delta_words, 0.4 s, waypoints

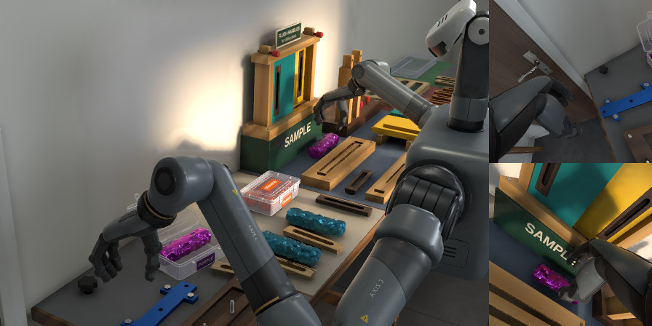R 280 721 1944, -9 99 4, -86 -10 49, 49, tips 17 14 123, 26 79 124, 6 79 124, -16 80 121. L -181 632 965, 1 100 0, 95 -1 -30, 48, tips 17 -14 124, 26 -79 125, 6 -79 124, -15 -79 121. Base. Camera 826, 1 41 91, 100 -2 0

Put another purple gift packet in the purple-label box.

R right 4 down 2 away 9 tipaway 0 open 1t500500500i500501500m500500500r500500500 L right 0 close 1t500500500i500500500m500500500r500500500
